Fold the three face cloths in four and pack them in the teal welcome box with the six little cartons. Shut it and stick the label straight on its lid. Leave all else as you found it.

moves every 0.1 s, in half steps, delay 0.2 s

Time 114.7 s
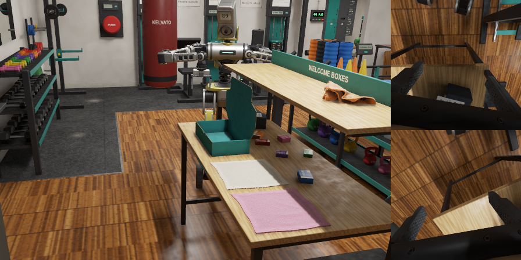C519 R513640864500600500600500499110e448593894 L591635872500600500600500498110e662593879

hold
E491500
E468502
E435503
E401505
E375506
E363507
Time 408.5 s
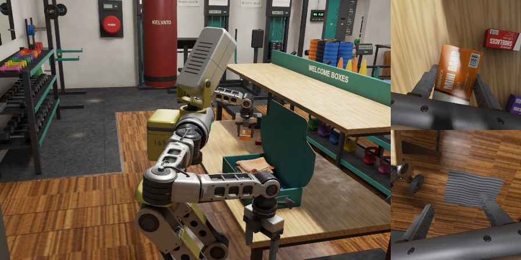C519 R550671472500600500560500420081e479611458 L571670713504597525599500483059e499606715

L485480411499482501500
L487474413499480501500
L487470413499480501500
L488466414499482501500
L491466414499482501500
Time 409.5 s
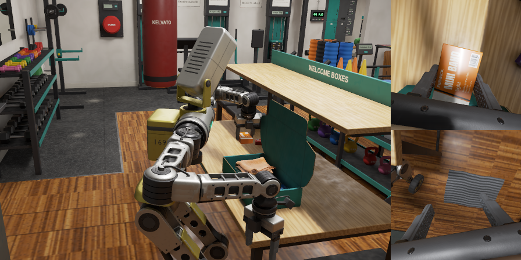C519 R550671472500600500560500420081e479610458 L563656666496597524599500517059e524610714

L504498409e613498445
Re500502500 L508500405e609486435
L511500405e600472424
L515500403e590454417
L518500403e577444413
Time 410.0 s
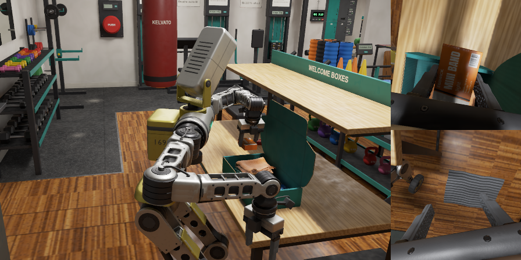C519 R550671472500600500560500420081e479610458 L563655642494597524597500523059e554611702

L519500405e567460409
L520500406e559482407
L519500408e549490411
L519500410e540496411
L501500501500500500500
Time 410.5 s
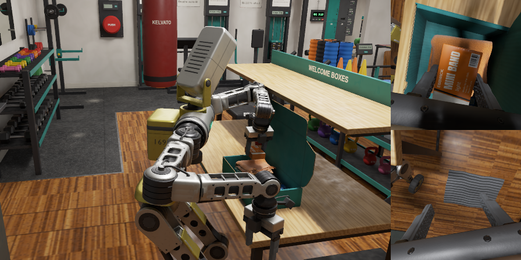C519 R550671472500600500560500420081e479610458 L568655616494597524597500524059e574600678

hold
hold
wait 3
L501500499 B500500501
R504502501 B500500503
R506502503 L503500497 B500500505
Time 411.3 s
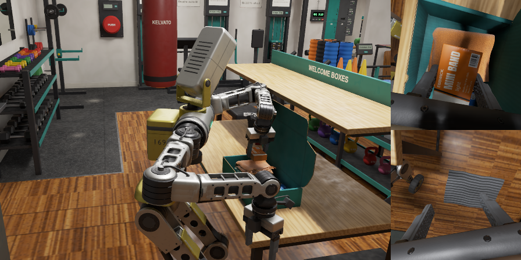C519 R550671472500600500560500420081e479610458 L569655615494597524597500524059e576600674

R506500503500498500500 L503500497500502500500 B500500507
R506500503 L501500496 B500500509
R507500504500498500500 L501500493500502500500 B500500511
R509500506500498500500 L503500492500504500500 B500500514
R508500506500498500500 L503500489500506500500 B500500516
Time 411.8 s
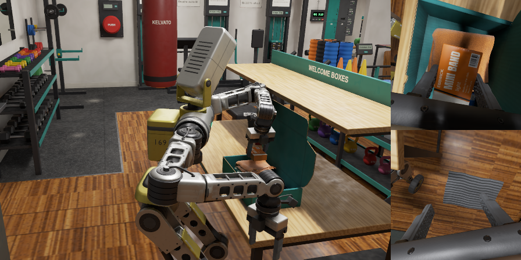C519 R553671474500600500562500422081e483610458 L568655615494597524597500525059e575600674

R507500504500498500500 L504500487 B500500517
R506500503500498500500 L506500483500506500500 B500500518
R506500503 L508500482500508500500 B500500520
R505500503500498500500 L507500481500508500500 B500500521
R505500503 L507500481500506500500 B500500522
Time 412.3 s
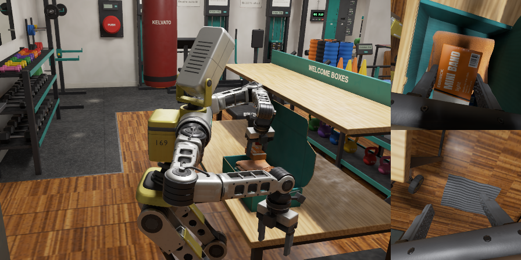C519 R562671479500600500568500427081e493611457 L568655617493597524596500527059e572600676

L508500478500508500500 B500500523
R503500503 L508500475500508500500 B500500524
R502500503 L509500475500508500500 B500500524
L509500476500510500500 B500500524
L510500476500510500500 B500500524
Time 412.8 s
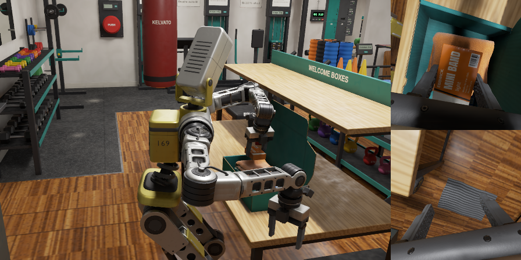C519 R572671487500600500574500433081e506611458 L568655618493597524596500528059e567600677

R500500500 L509500474500510500500 B500500524
L509498474500510500500 B500500523
L510498475499508498500 B500500523
R499500498 L510500475499508498500 B500500522
L509500476500510500500 B500500521
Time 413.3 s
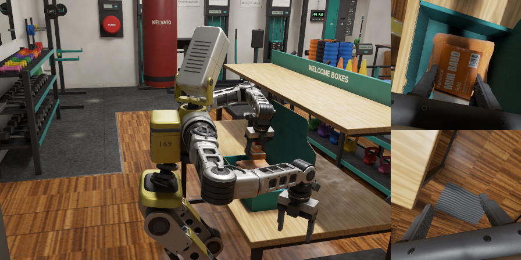C519 R581671495500600500580500440081e518611460 L568655618493597524596500528059e563600676

R498500497 L507500475500510500500 B500500520
R496500497 L508500477500508500500 B500500518
R495500496 L507500480498506501500 B500500517
R495500496500502500500 L508500480500506500500 B500500515
R496500496 L506500481500508500500 B500500513
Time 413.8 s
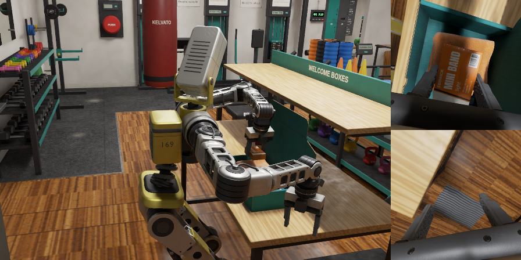C519 R587671501500600500584500446081e527611463 L568655617493597524596500527059e559600676

R495500494 L505500482500508500500 B500500511
R495500494500502500500 L504500485 B500500509
R495500494 L505500487500504500500 B500500507
R495500494500502500500 L505498491500504500500e502490490 B500500504
R494500492500502500500 L503498492 B500500502
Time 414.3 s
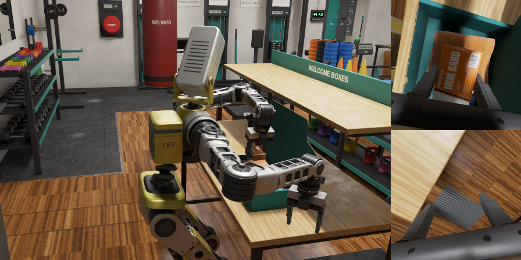C519 R590671504500600500586500449081e530610464 L568655616493597524596500526059e557600674

R494500492500502500500 L502500495500502500500
R495500494 L502500495500502500500
hold
R499500498500502500500 L501500497
hold
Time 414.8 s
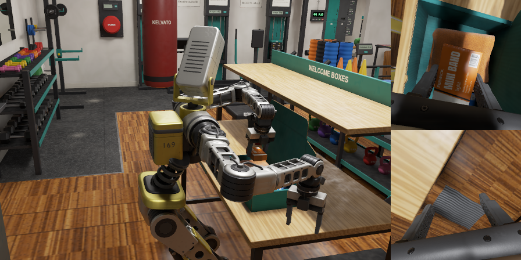C519 R589671503500600500586500449081e529610464 L569655615493597524597500524059e557599672

hold
hold
E491503
E468510
E434520
E401530
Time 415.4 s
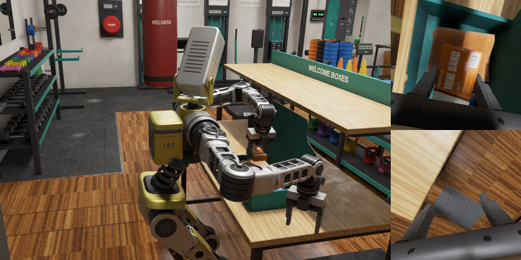C519 R589671503500600500585500448081e529610464 L569655615494597524597500524059e557599672

E377538
E367541
E372540
E392533
E425523
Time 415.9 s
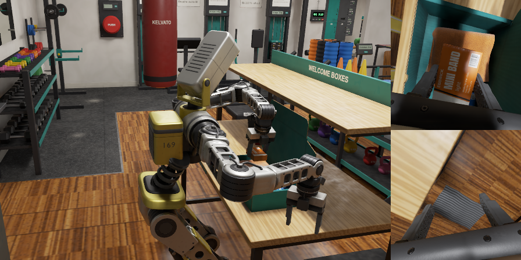C519 R589671503500600500585500448081e529610464 L569655615494597524597500524059e557599672

hold
hold
hold
hold
hold
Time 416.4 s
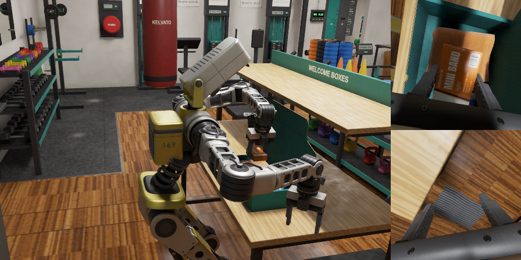C519 R589671503500600500585500448081e529610464 L569655615494597524597500524059e557599672

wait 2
L504500474e507482473
L511500447e513472446
L515502423500502500500e518482426
L517506416
L516508417
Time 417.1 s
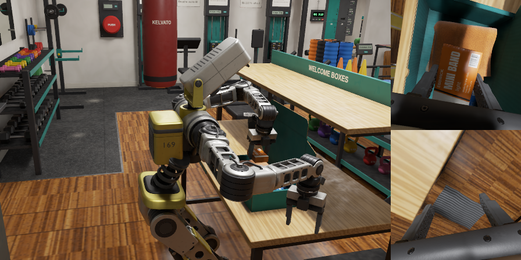C519 R589671503500600500585500448081e529610464 L570655609494597524597500524059e559596667

L515510423499502498500
L511516431
L509524438
L510534453
L506544467
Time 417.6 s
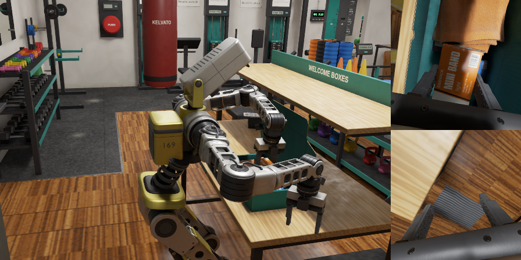C519 R589671503500600500585500448081e529610464 L574658588494597524597500523059e562598646

L502552482
L501554494
L501556502
L499554504
L500548502
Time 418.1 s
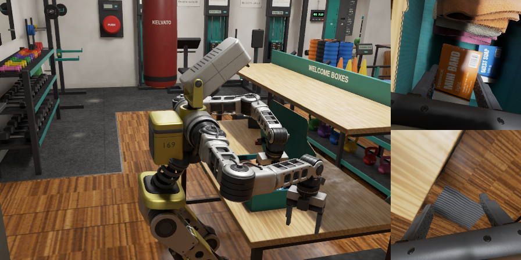C519 R589671503500600500585500448081e529610464 L575670581495597524597500523059e563606637

L500540500
L500534500
L498530500
L500522500
L500514500
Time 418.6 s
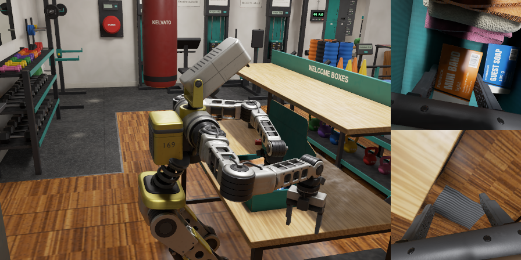C519 R589671503500600500585500448081e529610464 L575682581495597524597500523059e563613637

hold
hold
hold
L500500500500500500496
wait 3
L500500500500500500510
L500500500500500500507
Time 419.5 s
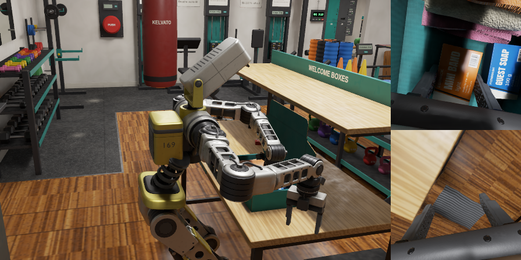C519 R589671503500600500585500448081e529610464 L575686581495597524597500523059e563615637

hold
hold
hold
hold
L502488492
L503476486
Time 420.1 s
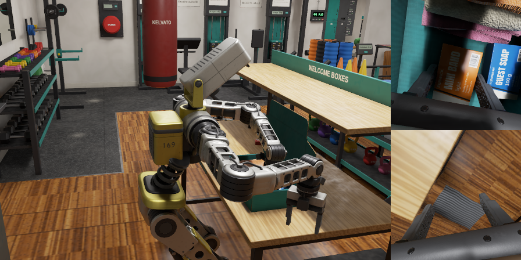C519 R589671503500600500585500448081e529610464 L575686581495597524597500523066e563615637

L504464484
L503456486
L502450490
L501450496500498500503
L499446506499488498500
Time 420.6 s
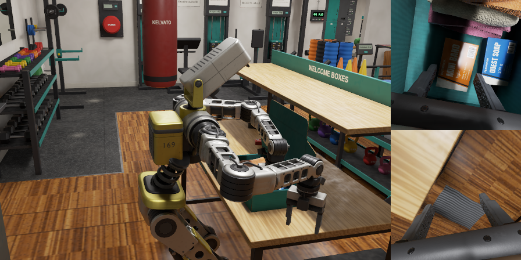C519 R589671503500600500585500448081e529610464 L576677578495597523597500523066e563611634

L497442514495478495500
L494440525494472492500e501462548
L490446539494470492503e499460555
L489464545496468493500
L489482547498466493500
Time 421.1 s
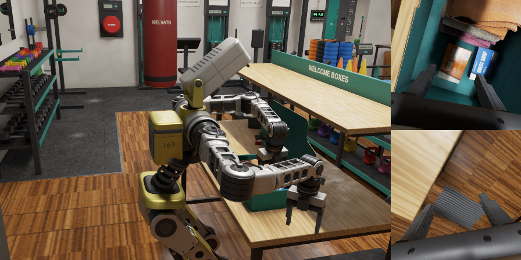C519 R589671503500600500585500448081e529610464 L575662582496598519592497539072e563604640

L490492549499466494500
L489496553499466496505
L486498558499466496500
L485496562501466494500
L484496564501468494500
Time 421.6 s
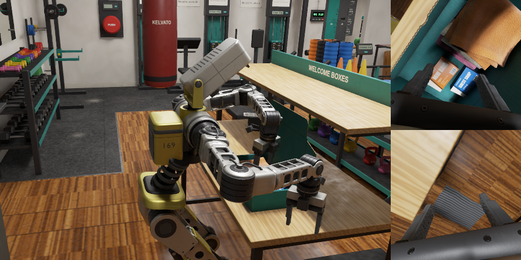C519 R589671503500600500585500448081e529611464 L572658595496599516575493565077e562599656

L484498566501468494504
L483498568501466494500
L485498570501466496500e469488569
L484498572499466496500
L484498572499466494505
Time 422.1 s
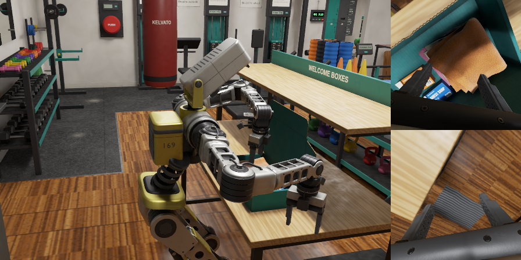C519 R589671503500600500585500448081e529611464 L567657613497599515551488585081e556598673

L486498575501466494500
L486498575501468494500
L486498575501468496500
L488498573501466496505
L491500572501466494500
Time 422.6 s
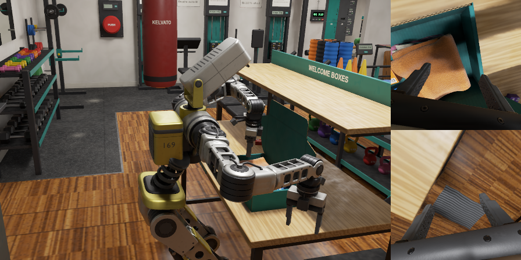C519 R589671503500600500585500448081e529610464 L563657634498599514519487597086e542597695

L493500572501466494500
L493500570501466494500
L495500569501466494503e438502542
L498500565501468494500e442502535
L501500564499468494500e443504529
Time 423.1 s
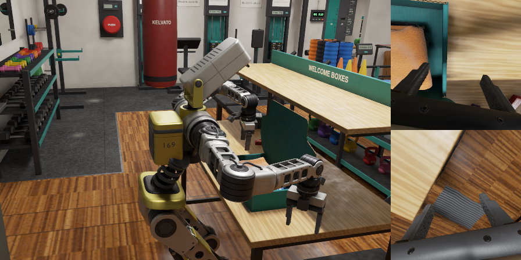C519 R589671503500600500585500448081e529610464 L561657652499599514490486598094e529599706

L503506563501466494500e451512525
L505508563501466494500e456512518
L508514562501466494500
L508518562501466494500
L510522560501468494500
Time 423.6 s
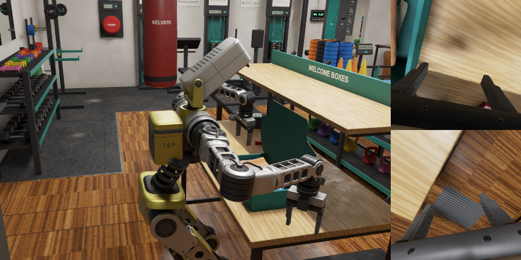C519 R589671503500600500585500448081e529610464 L562658669500599514459487590094e515600714

L512524561501468494500
L512524559501466494500
L514524559501466494500
L515524557501466494500
L517522558504466493503
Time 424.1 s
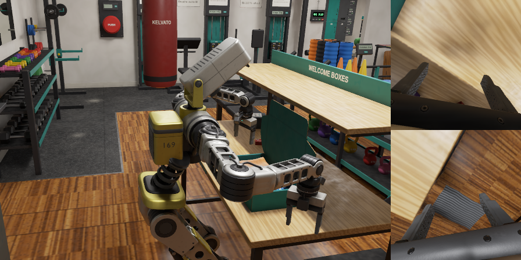C519 R589671503500600500585500448081e529610464 L565664685501599515433489573094e506605717

L517520556502468492500
L519516556501468494500
L520512554501470494500
L524508553501472494500
L530506555503476495500
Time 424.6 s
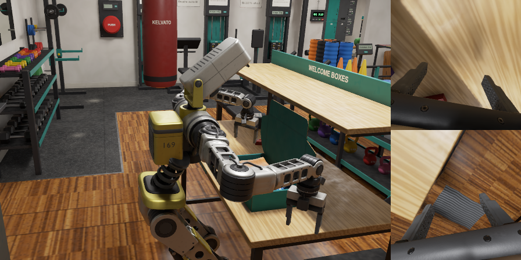C519 R589671503500600500585500448081e529610464 L569670700501599517413493549097e502607718

L537506552503480495500e522494495
L543506550501480496500
L549504551501480496500
L555504551503480497500
L560504548503480495500
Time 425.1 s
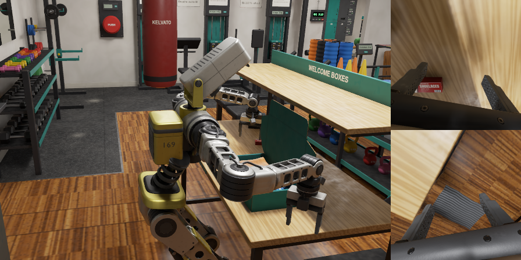C519 R589671503500600500585500448081e529610464 L579671714501598518404496529097e507607717

L565502547501480494500
L565502545501482496500
L553502536503486497500
L537500524503490497500
L519498513
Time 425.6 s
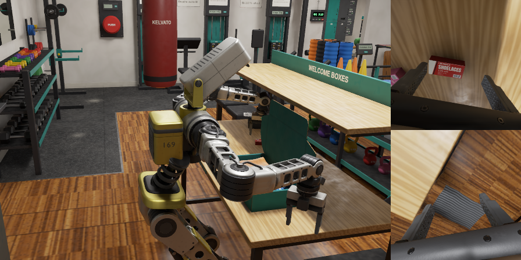C519 R589671503500600500585500448081e529610464 L595672727501598520401499512097e521609712

hold
hold
hold
L499512504
L500524508500498500497e505502495
L500536510
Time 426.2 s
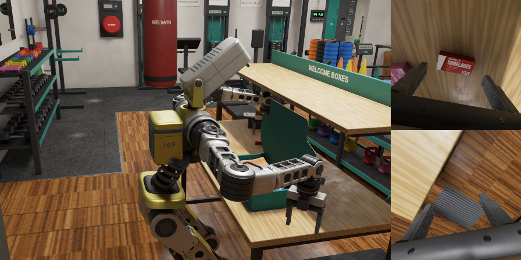C519 R589671503500600500585500448081e529610464 L599672729502598521400500509097e527609709

L500538508
L498538508
L500532508500498500500
L501530506
L501526504
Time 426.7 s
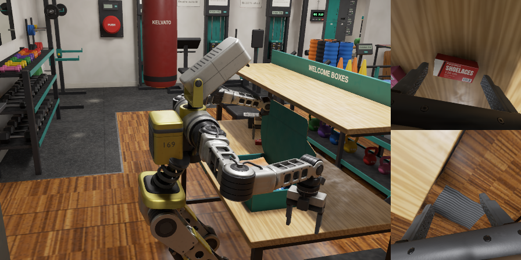C519 R589671503500600500585500448081e529610464 L599681732502598521400500508094e528612708

L501520504
L501512502
hold
hold
hold
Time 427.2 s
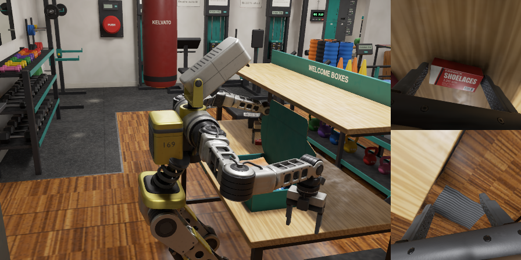C519 R589671503500600500585500448081e529610464 L599687733501598520400500507094e529615707

L500500502500500500497
hold
L500500500500500500497
hold
L500500500500500500497
hold
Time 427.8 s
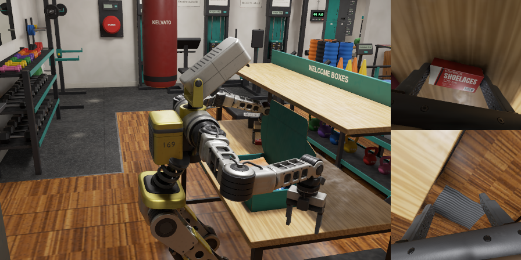C519 R589671503500600500585500448081e529610464 L599687733501598520400500507088e529615707

L500500500500500500497
hold
L500500500500500500497
hold
L500500500500500500497
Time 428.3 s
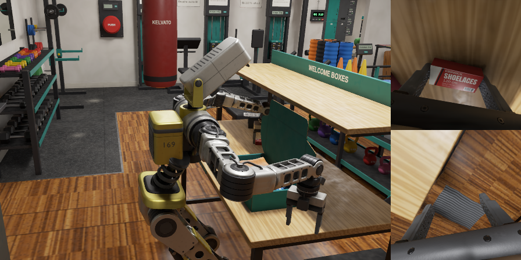C519 R589671503500600500585500448081e529610464 L599687733501598521400500507082e529615707

hold
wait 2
L500486498
L499470498
L498458493
L496456491
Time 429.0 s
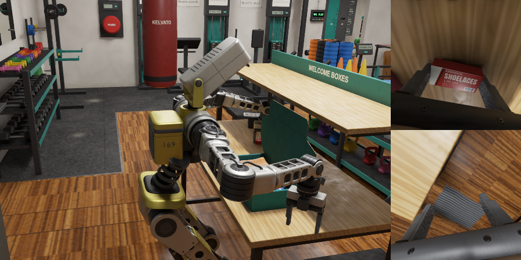C519 R589671503500600500585500448081e529610464 L599685733501598521400500507079e529615707

L495460486500504500500
L490468481500508500500
L475478469500514500500
L459482459500520500500e446484526
L440486444500524500500e429484530
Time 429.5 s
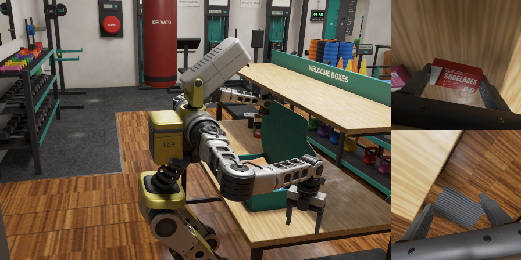C519 R589671503500600500585500448081e529610464 L597675729502598521401500511079e525610710

L428488433500524500500e423490528
L422490425500524502500e426498523
L423490421498524501500e434500517
L433490422498524501500e446500511
L446490425500524502500e466498506
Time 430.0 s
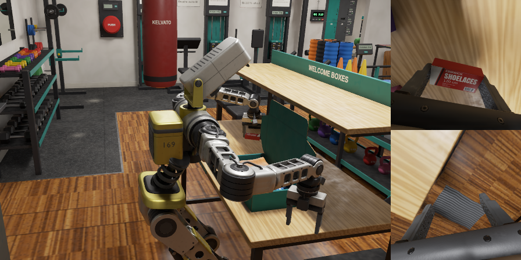C519 R589671503500600500585500448081e529610464 L579671712507598520405500532079e508608717

L464486427500528502500e481496503
L476480430500530500500
L482476432500532500500
L486474433500532502500
L488470433500532502500
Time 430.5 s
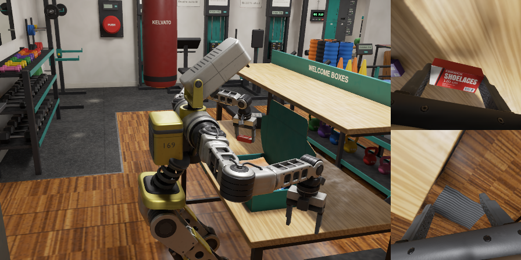C519 R589671503500600500585500448081e529611464 L568667693512598518416500555079e499607719

L486470433498532501500
L488470431498532500500
L490474432500532500500
L492476430500532500500e535480490
L493480426500532500500e542478488
